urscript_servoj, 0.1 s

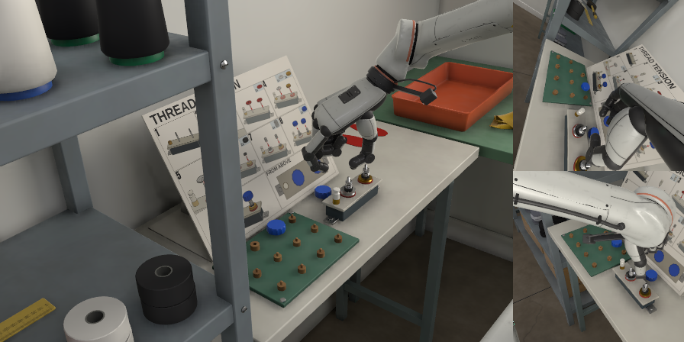R joints 17 3 113 27 65 -118, 566 -15 84, 12 -3 -99, 54 84 3, 26, tips 23 34 155, 23 100 157, 9 62 105, -14 57 93, -30 56 84. Torso joints 304. Base. Camera -41 831 656, 62 -62 -48, -72 -69 -5
servoj([0.3000, 0.0456, 1.9780, 0.4765, 1.1323, -2.0595])
rq_move(207)
set_thumb([0.023, 0.034, 0.155])
set_index([0.023, 0.100, 0.157])
set_middle([0.009, 0.062, 0.105])
set_ring([-0.014, 0.057, 0.093])
set_little([-0.030, 0.056, 0.084])
set_torso([0.304])
set_base([0.000, 0.000, 0.0000])

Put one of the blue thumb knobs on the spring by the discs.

servoj([0.3039, 0.0928, 1.9482, 0.4952, 1.1717, -2.2482])
rq_move(203)
set_thumb([0.023, 0.032, 0.155])
set_index([0.023, 0.100, 0.156])
set_middle([0.009, 0.062, 0.104])
set_little([-0.031, 0.056, 0.084])
